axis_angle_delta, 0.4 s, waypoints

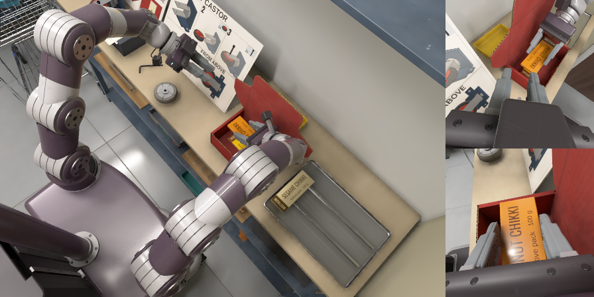R 531 -42 116, 5 77 -63, 100 -7 0, 57. L 521 131 268, 36 -74 -57, -90 -44 0, 26. Base. Camera 104 -296 1073, 31 25 -92, 71 -71 5

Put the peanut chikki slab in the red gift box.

right position: 0.0 0.0 -3.0; gripper: 4.7
left position: 0.0 -0.1 0.0
base: 0.0 0.0 0.0
